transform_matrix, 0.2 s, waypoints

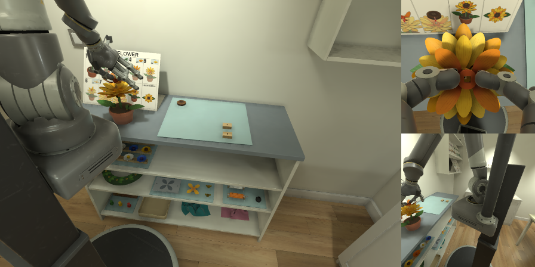R 478 248 216, 42 8 -90, 25 -97 3, 18, tips 0 -22 158, 30 101 173, 0 19 160, -30 101 173. Base. Camera -149 -453 608, 72 31 -62, 44 -90 5
matrix: 0.873 0.250 0.419 0.478 0.237 -0.968 0.085 0.248 0.427 0.025 -0.904 0.216; gripper: 0.018; thumb: 0.000 -0.022 0.158; index: 0.030 0.101 0.173; middle: 0.000 0.019 0.160; ring: -0.030 0.101 0.173
base: 0.000 0.000 0.000

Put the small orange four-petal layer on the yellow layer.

matrix: 0.873 0.252 0.418 0.476 0.237 -0.967 0.087 0.251 0.426 0.023 -0.904 0.213; gripper: 0.003; thumb: 0.000 -0.019 0.157; index: 0.030 0.105 0.171; middle: 0.000 0.014 0.158; ring: -0.030 0.106 0.171
